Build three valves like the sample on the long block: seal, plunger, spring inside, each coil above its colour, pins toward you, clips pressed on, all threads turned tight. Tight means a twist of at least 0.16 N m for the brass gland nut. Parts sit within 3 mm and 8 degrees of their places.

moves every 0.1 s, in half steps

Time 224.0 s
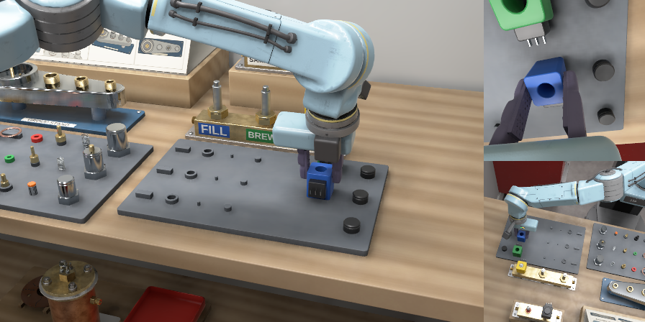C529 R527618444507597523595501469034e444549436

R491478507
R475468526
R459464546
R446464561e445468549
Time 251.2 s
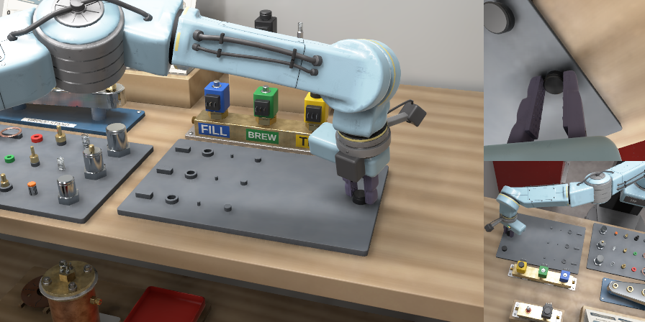C529 R538622438515597518573501432021e450560430

R491474513
R472464537500498498500e470478541
R456462560e456468558
R444460577498498500500e448464561
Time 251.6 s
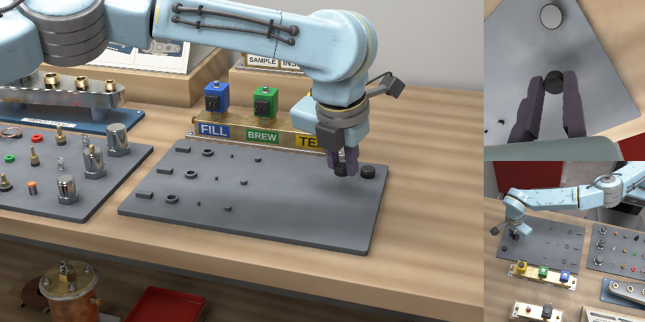C529 R533615446516597519574501433021e444554438

R442460581e442468558
R439462584500496500500e438470556
R437460584500496500500e438472552
R437460582
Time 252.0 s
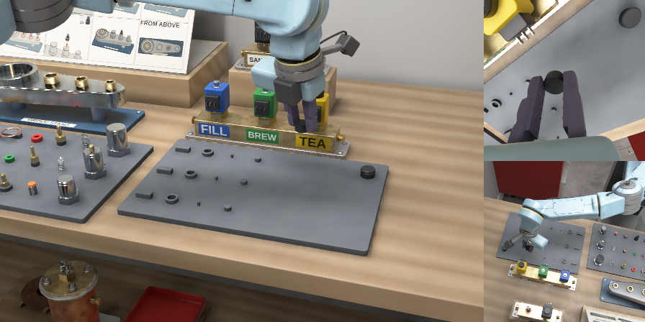C529 R518606466515597518576500435021e431548450

R437462584500498502500
R440462580500496500500
R447468571
R460476554
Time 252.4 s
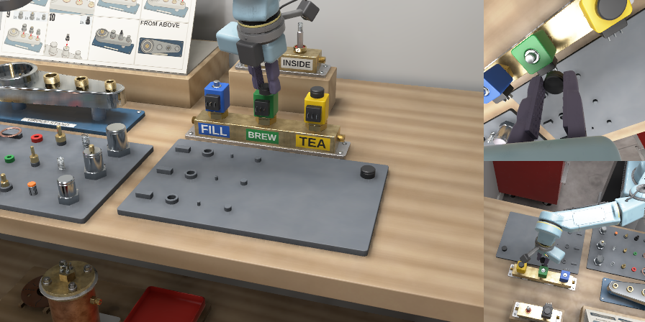C529 R506598483515597518577500436021e419543458

R477486532
R490492515
hold
R500500500
hold
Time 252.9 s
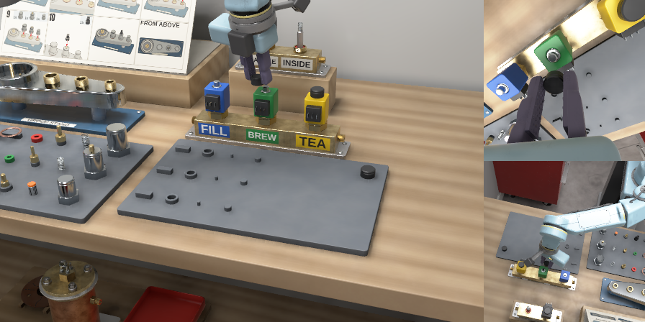C529 R504597486515597518577500436021e417542459

R502502502
R507504507
R513508513500498502500
R513508515
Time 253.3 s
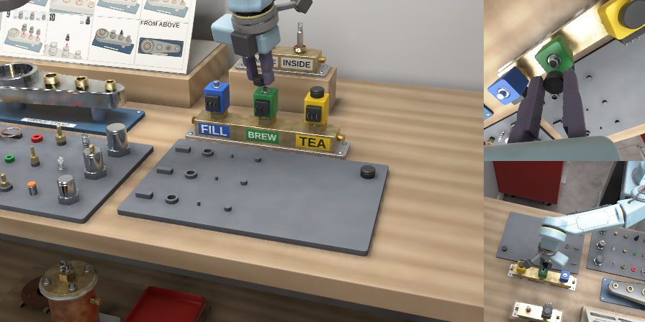C529 R505598487514597518577501436021e419544459

R511506513
R507506511
R505506507
R504506502
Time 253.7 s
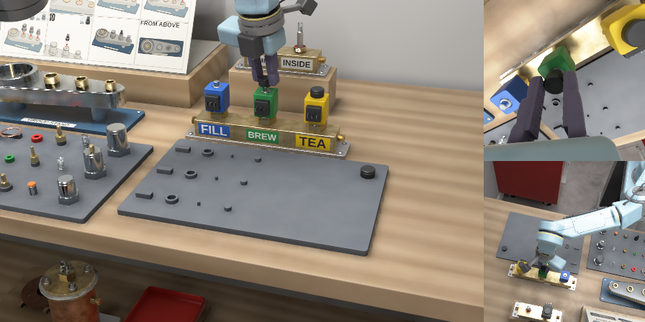C529 R507599489514597518577501437021e422546457

R502504500
R500506500
R500508500
R500510500
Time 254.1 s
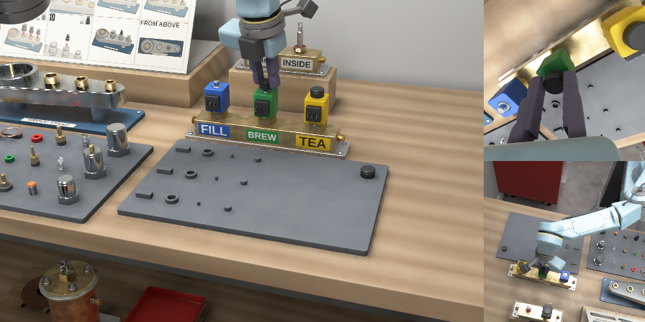C529 R507600489514597518577501437021e422547458

R500508500
hold
hold
R500502500500500500510
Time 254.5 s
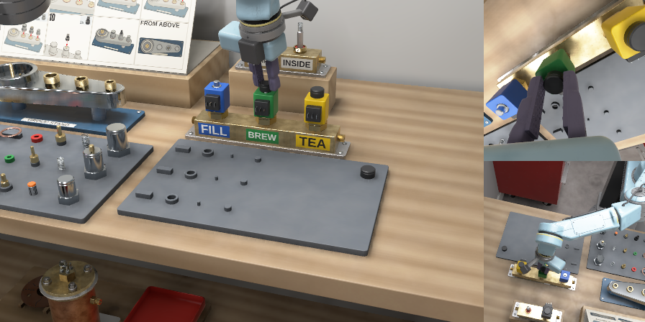C529 R507601489514597519577501437021e422547458

R502498500
R504488500
R506476501
R497478506
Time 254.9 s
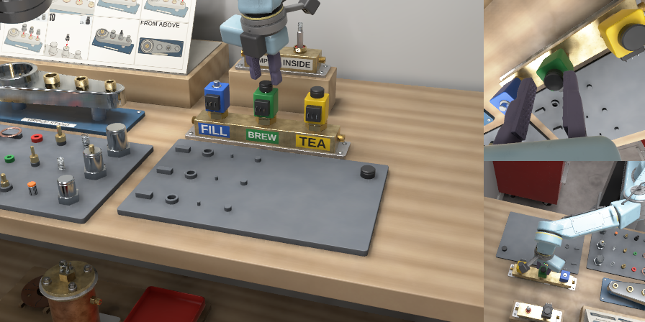C529 R508599489514597519577501436031e423546457

R486488515
R482498516
R487504511
R493508505
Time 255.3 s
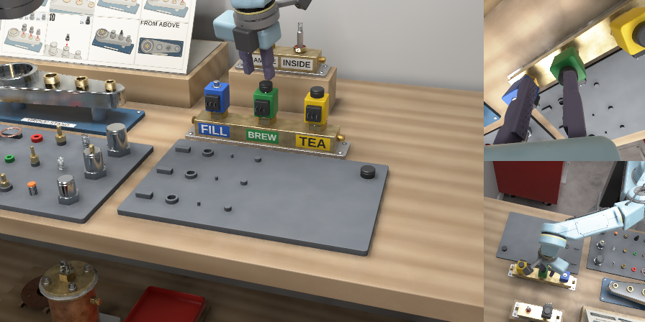C529 R505598492514597519577501437031e420545458

R496510504
R500514500
R500516500
R500520498
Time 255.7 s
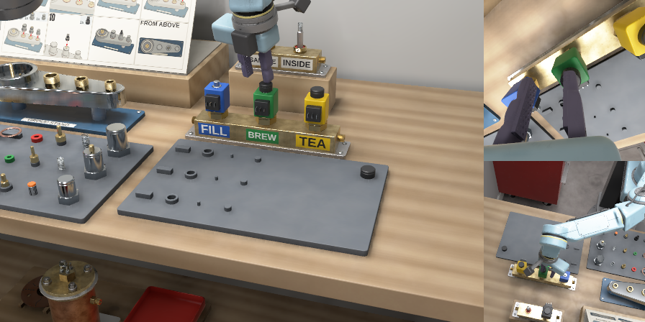C529 R505599492515597519577501437031e420546459

R500526500e497518506
R500530500
R502534500
R502534500
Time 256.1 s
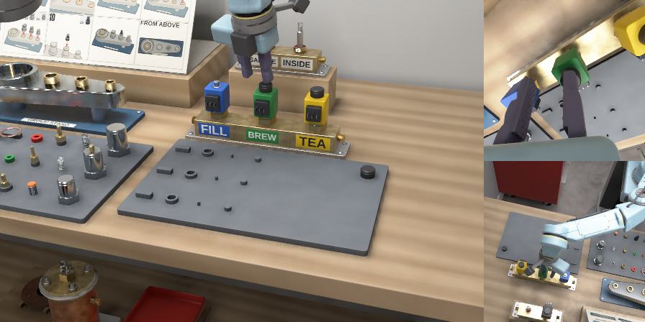C529 R505599492515597519577500437031e419547459

hold
hold
R500526500
R502518500
R502510500
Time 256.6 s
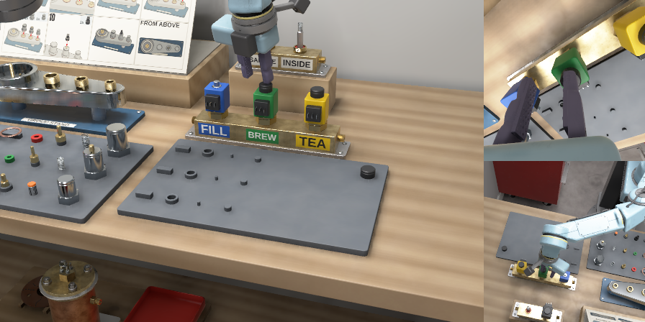C529 R505599492515597519577501437031e419547459

R502498500
R502486498
R507476493502502500500
R527478475
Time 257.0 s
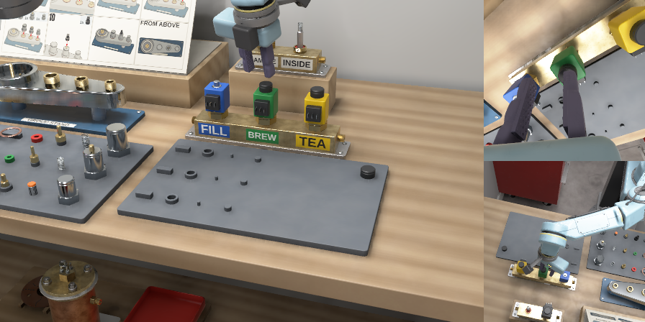C529 R505596492514597519577501436031e420545458

R549490455502502498500
R564502440504504496500
R569508435505506494500
R571512431505506494500
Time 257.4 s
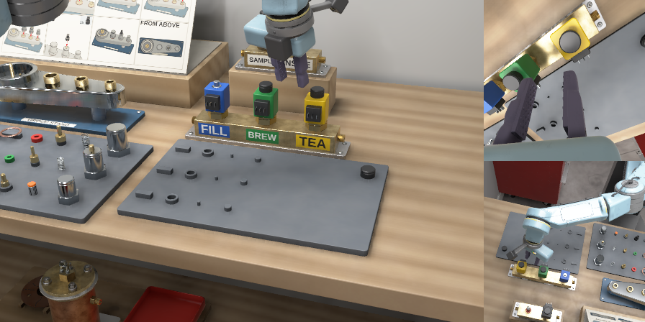C529 R520596478518596521575501433031e430546451

R571514431504506496500
R571512433504506496500e556526447
R571516433507506495500e556528447
R564530440507504495500
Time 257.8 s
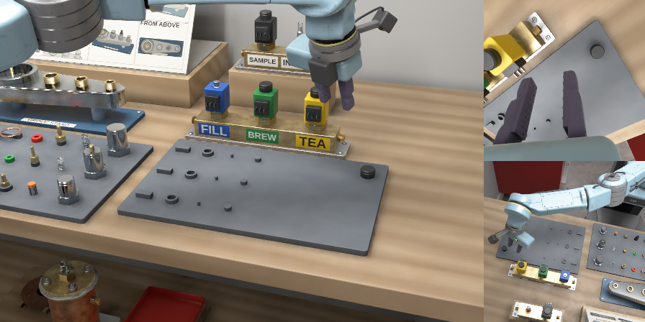C529 R533599465521595524572501431031e442550439

R558548446505504494500
R544568460505506494500
R531574471
R518558484502502498500
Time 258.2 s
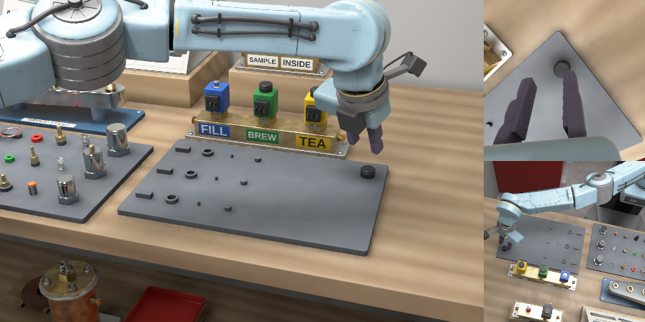C529 R544614455525593526569501428031e450559431

R511538489
R504518496500500498500
hold
hold
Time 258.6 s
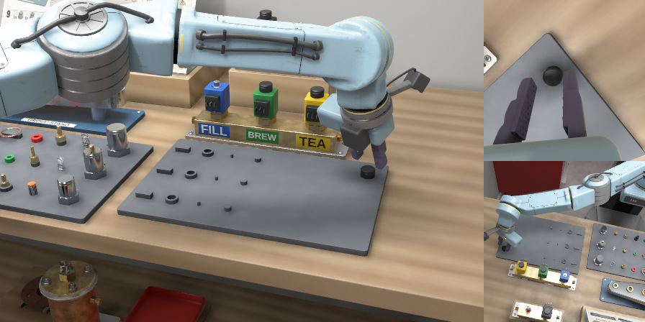C529 R545617454526593526569501428031e451563429

R500498500
R500500500
R500510500
R500520502
R498522502
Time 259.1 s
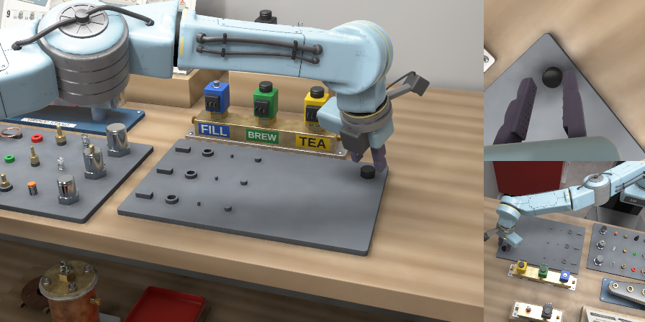C529 R545619454526593526569501428031e451564429

R498516502
R498512502
R498508504
hold
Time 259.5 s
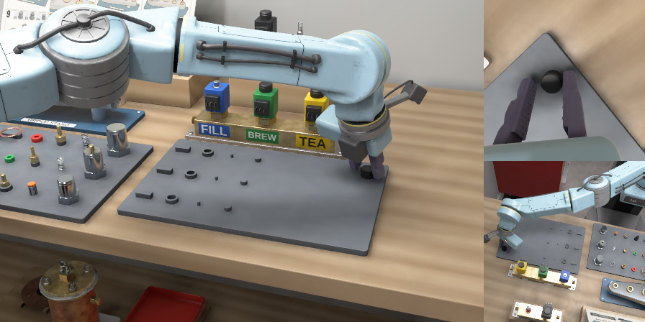C529 R544622455526593526569501428031e451565430

R498500502
R498500500500500500482
hold
hold
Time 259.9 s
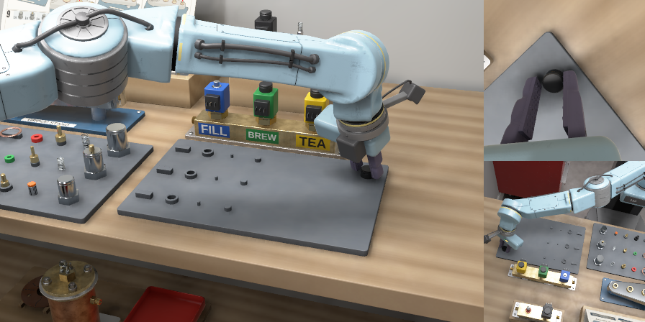C529 R544622455526593526569501428022e450564431

hold
hold
hold
hold
R500500500500500500490
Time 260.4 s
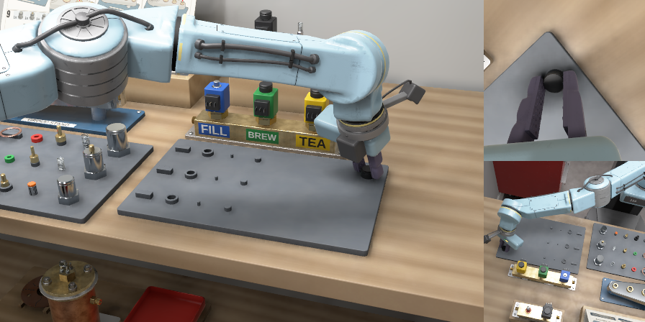C529 R544622455526593526569501428021e450564431

hold
hold
hold
hold
R500488500
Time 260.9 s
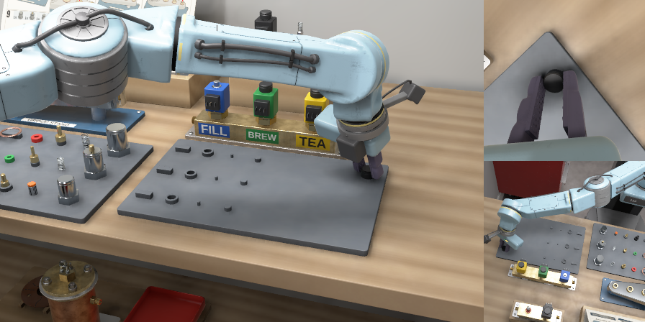C529 R544622455526593526569501428021e450564431

R498476504
R478462514
R457454526500496500500e458454554
R438454538500494500500e439450568
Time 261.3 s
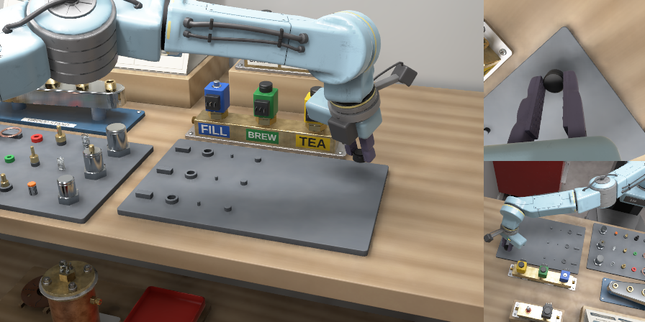C529 R539615458526593527570501429021e445558437

R425460545500492500500
R419464550500492500500
R419466550498492500500
R419468550498490502500
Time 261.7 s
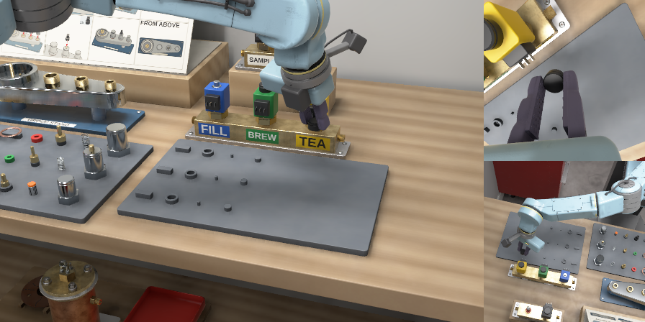C529 R523607468525593528574500433021e430546451

R417466550500488502500
R419466550500490500500
R419466550500490500500e426462533
R419468550500490502500e427468529
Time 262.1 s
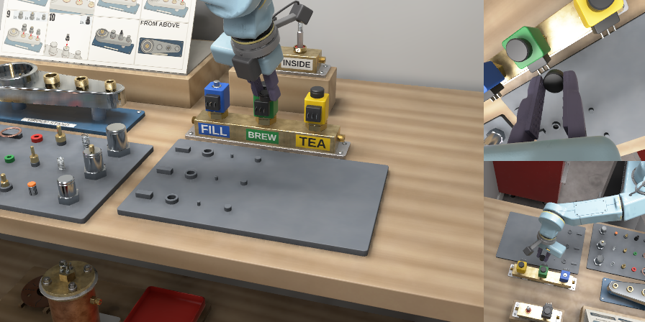C529 R505599479522593530580500439021e413536459

R421472548500492502500
R423482547500494500500
R432498541500494500500
R451506531
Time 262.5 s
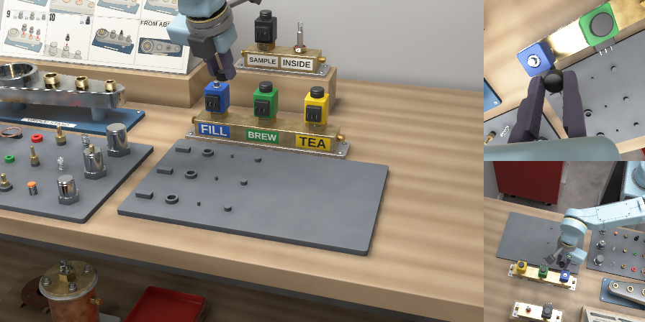C529 R490595488521593531582501443021e399530464

R470510519
R485506509
hold
hold
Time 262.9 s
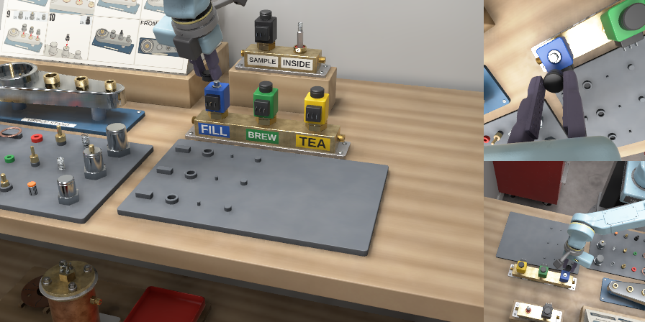C529 R484597492520593531583501444021e395530465

hold
R507502509
R513506515
R512508517
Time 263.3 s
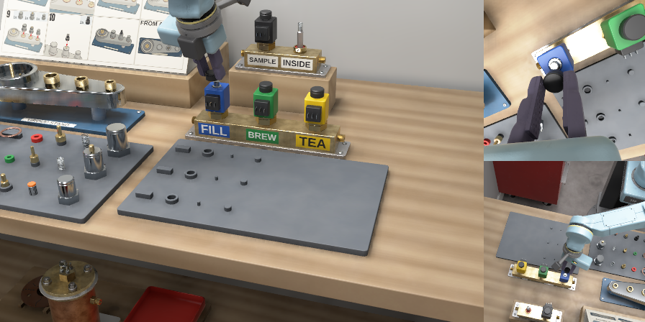C529 R486598494520593531583501444021e397532466

R509506515
R507504511500498500500
R505506507
R502506504
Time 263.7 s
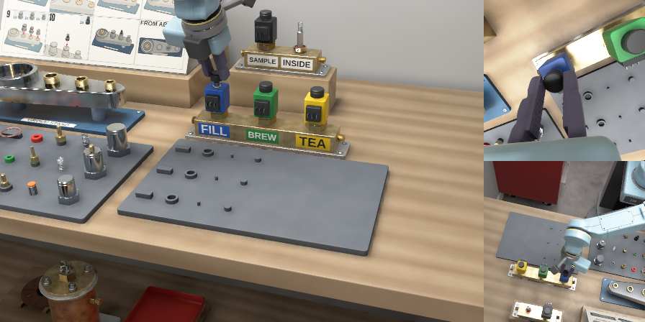C529 R487599496519593531583501445021e399534466

R500506502
R500506500
R500508498
R500510498
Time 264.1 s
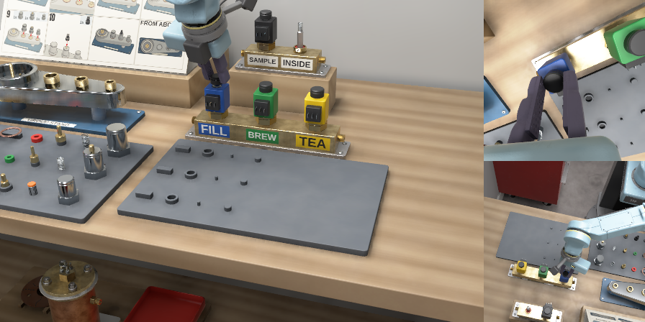C529 R487600496520593531583501445021e399535466

R500508500
hold
R500502500
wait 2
R500500500500500500510
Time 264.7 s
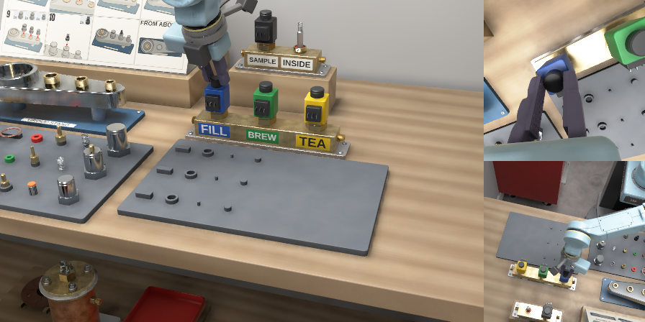C529 R487601496520593531583501445021e399535466

R502498500
R506486503
R508474503
R497478508
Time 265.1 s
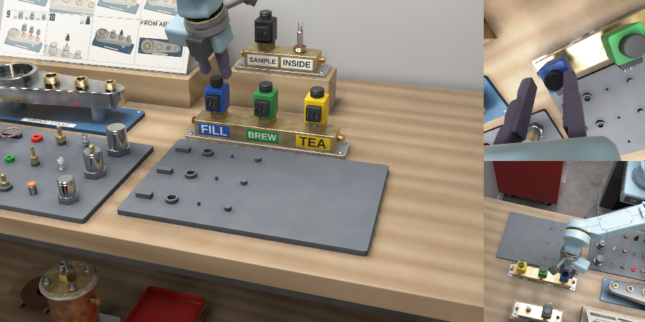C529 R488597496520593531583501445031e400534465

R485488513
R481498512
R485504509e483508510
R491508505e489512509
